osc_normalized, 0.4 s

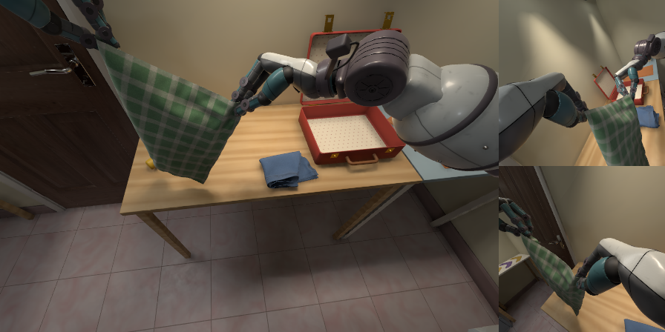R 575 -25 319, -11 76 -64, 96 24 12, 0, tips 21 51 153, 31 64 155, 4 56 152. L 606 199 446, 25 -37 -90, -60 67 -44, 0, tips 21 -53 153, 32 -64 156, 5 -58 152. Base. Head -6 54. Camera 210 -8 599, 59 -6 -81, -10 -99 0

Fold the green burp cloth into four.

[-0.036, 0.118, 0.105, -0.182, -0.095, 0.034, 1.00, 0.000, 0.000, 0.000, 0.000, 0.000, 0.000, 0.000, 0.000, 0.000, -0.098, 0.255, -0.094, 0.096, 0.048, 0.235, 1.00, 0.000, 0.000, 0.000, 0.000, 0.000, 0.000, 0.000, 0.000, 0.000, 0.000, 0.000, 0.000, 0.000, 0.000]
